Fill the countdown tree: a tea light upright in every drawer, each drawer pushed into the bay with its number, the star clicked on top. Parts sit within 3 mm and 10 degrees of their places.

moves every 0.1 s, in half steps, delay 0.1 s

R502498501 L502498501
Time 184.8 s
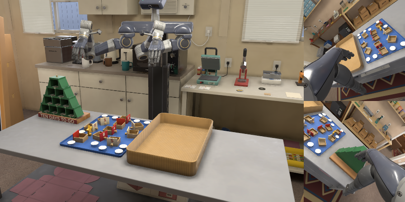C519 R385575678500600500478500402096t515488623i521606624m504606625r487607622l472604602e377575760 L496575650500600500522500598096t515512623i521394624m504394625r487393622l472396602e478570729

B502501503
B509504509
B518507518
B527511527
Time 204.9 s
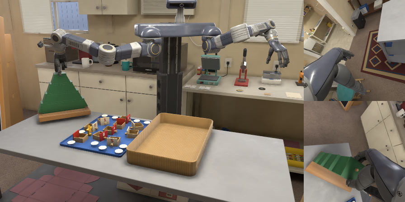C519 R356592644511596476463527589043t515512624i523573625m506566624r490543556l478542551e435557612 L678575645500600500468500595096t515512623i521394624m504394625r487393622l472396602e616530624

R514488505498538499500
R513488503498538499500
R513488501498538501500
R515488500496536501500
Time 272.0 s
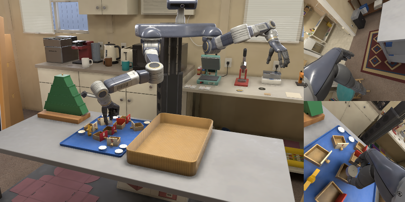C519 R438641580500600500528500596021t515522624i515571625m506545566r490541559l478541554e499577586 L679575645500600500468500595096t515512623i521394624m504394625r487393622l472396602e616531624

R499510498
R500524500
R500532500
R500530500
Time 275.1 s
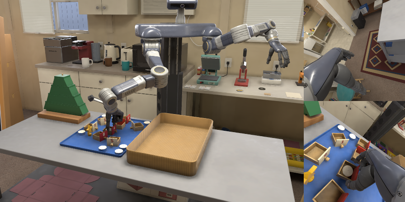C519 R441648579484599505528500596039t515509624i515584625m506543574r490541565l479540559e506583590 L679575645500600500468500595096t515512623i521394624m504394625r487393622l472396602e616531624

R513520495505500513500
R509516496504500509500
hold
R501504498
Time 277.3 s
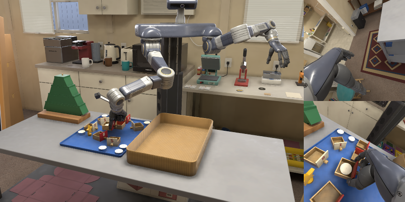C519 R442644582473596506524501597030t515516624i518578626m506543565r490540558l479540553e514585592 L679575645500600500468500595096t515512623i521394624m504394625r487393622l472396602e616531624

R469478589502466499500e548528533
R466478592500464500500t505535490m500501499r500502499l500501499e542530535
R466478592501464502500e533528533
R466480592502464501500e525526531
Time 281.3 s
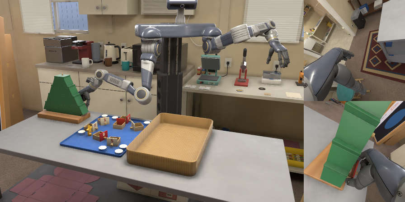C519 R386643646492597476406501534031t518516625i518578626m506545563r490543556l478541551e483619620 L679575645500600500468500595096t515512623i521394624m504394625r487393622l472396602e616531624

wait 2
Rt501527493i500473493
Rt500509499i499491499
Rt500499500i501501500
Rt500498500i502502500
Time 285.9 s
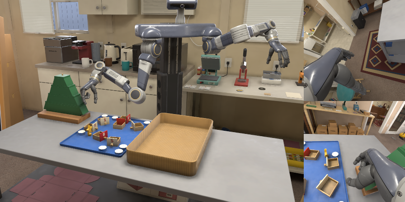C519 R405628620521589460422491438029t515516625i515577625m506544574r490541566l479539560e474621629 L679575645500600500468500595096t515512623i521394624m504394625r487393622l472396602e616531624

R496518445505466505500
R496518445504466507500
R496518445504466507500
R494518444505466505500
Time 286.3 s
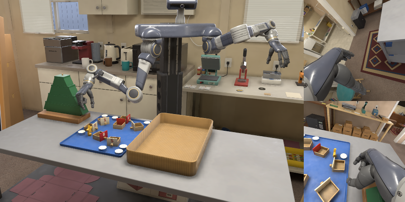C519 R404631608527592470442490419029t515516625i515577625m506544574r490541566l479539560e470619627 L679575645500600500468500595096t515512623i521394624m504394625r487393622l472396602e616531624

R494518446505468505500
R496518445506468507500
R496518445506466507500
R496518443506466507500
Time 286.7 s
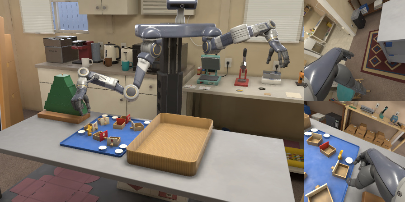C519 R402635596529594482466493406029t515516625i515577625m506544574r490541566l479539560e465616625 L679575645500600500468500595096t515512623i521394624m504394625r487393622l472396602e616531624

R496516443506466507500
R496516445505468505500
R497516447503468505500
R500516452503470505500
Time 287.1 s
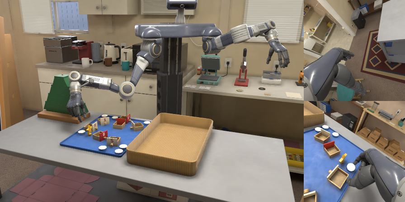C519 R401639585529596494492496400029t515516625i515577625m506544574r490541566l479539560e459611622 L679575645500600500468500595096t515512623i521394624m504394625r487393622l472396602e616531624

R500514459505476505500
R497512466503480505500
R499508473501484504500
R500506484501490502500
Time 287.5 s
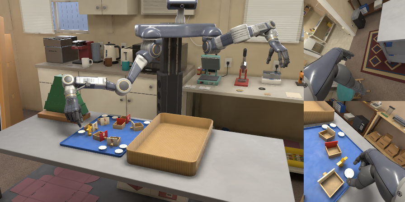C519 R400642577526597502511499401029t515516625i515577625m506544574r490541566l479539560e454605620 L679575645500600500468500595096t515512623i521394624m504394625r487393622l472396602e616531624

hold
hold
hold
hold
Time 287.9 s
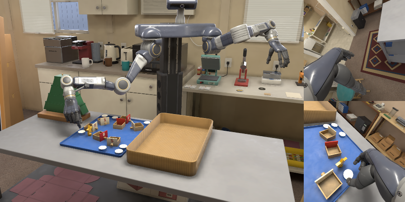C519 R400642575525597503514500401029t515516625i515577625m506544574r490541566l479539560e452603619 L679575645500600500468500595096t515512623i521394624m504394625r487393622l472396602e616531624

hold
R504520499
R506538498
R503542497
R501536498
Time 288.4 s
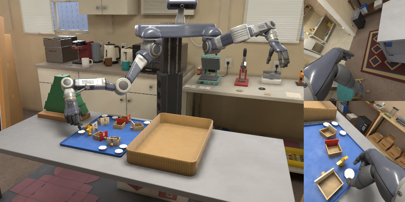C519 R401646575525597503514500401029t515516625i515577625m506544574r490541566l479539560e453605620 L679575645500600500468500595096t515512623i521394624m504394625r487393622l472396602e616531624

R502530499
R502522499
R501512498
hold
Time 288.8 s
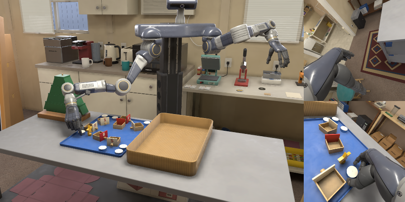C519 R401653575526597503514500401029t515516625i515577625m506544574r490541566l479539560e453606621 L679575645500600500468500595096t515512623i521394624m504394625r487393622l472396602e616531624

R502502499
R502502499
hold
hold
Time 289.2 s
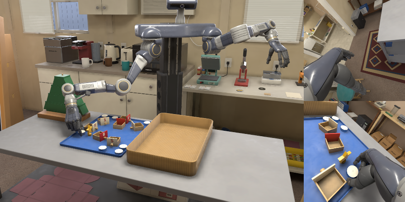C519 R401653575525597503514499401029t515516625i515577625m506544574r490541566l479539560e453606621 L679575645500600500468500595096t515512623i521394624m504394625r487393622l472396602e616531624

Rt500506500i500492500
Ri500488500
Rt500506500
Rt500502500i500498500
Rt500506499i500497499m500500499r500500499l500500499
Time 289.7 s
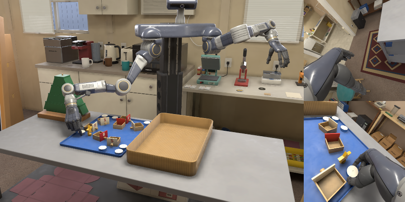C519 R401653575525597503514499401022t515520625i515570626m506544574r490541566l479539560e453606621 L679575645500600500468500595096t515512623i521394624m504394625r487393622l472396602e616531624

Rt500508498i500495498m500500497r500500497l500500497
R501484498t500508498i501493498
R501456498t500507499m500500497r500500497
R508430500m500500497r500500497l500500498
R524418504500498500500m500500497l500500498e513496480
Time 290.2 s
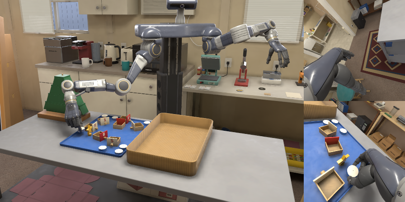C519 R401647575525597503513499401020t515522624i515570625m506544571r490541563l479539557e453605621 L679575645500600500468500595096t515512623i521394624m504394625r487393622l472396602e616531624

R550434510502496499500
R581472516502492499500t501507499m500500497r499501498l500501498
R600500519499490498500
R607510522499490498500
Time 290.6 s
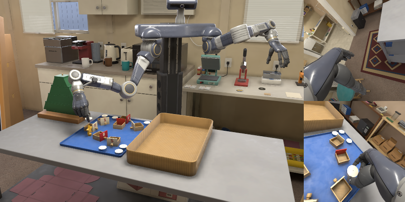C519 R414636578525597504517500402020t515522625i515570625m506544567r490541560l479540554e461609618 L679575645500600500468500595096t515512623i521394624m504394625r487393622l472396602e616531624

R605512522502488499500e570552540
R605512522502488499500e558552564
R607512522501490498500e554548573
R607512522501490496500e557540568
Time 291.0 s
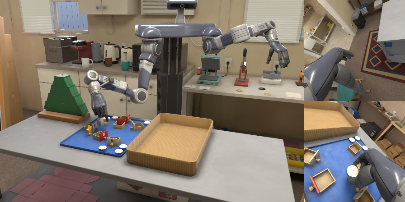C519 R437637584524597506525500403020t515522625i515570625m506544566r490541559l478541554e476621627 L679575645500600500468500595096t515512623i521394624m504394625r487393622l472396602e616531624

R604512520499490498500
R600512519499490498500
R592512520499490498500
R581510516499492498500
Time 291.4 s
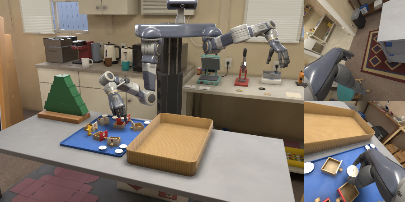C519 R460639589524597508533500405020t515522625i515570625m506544566r490541559l478541554e489628642 L679575645500600500468500595096t515512623i521394624m504394625r487393622l472396602e616531624

R568508513501494498500
R554506511502494499500
R539506506500496500500
R517504502
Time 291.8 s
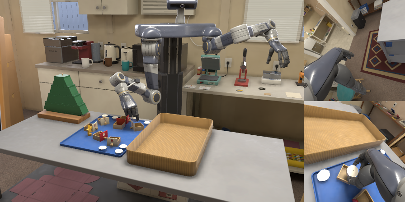C519 R475641592523597509537500407020t515522625i515570625m506544566r490541559l478541554e496630656 L679575645500600500468500595096t515512623i521394624m504394625r487393622l472396602e616531624

hold
hold
hold
hold
R501518498
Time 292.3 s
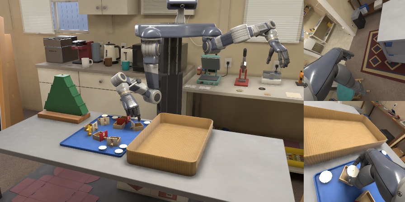C519 R475641592524597509537500407020t515522625i515570625m506544566r490541559l478541554e496630656 L679575645500600500468500595096t515512623i521394624m504394625r487393622l472396602e616531624

R502534499
R502534499
R502526499
R501516498
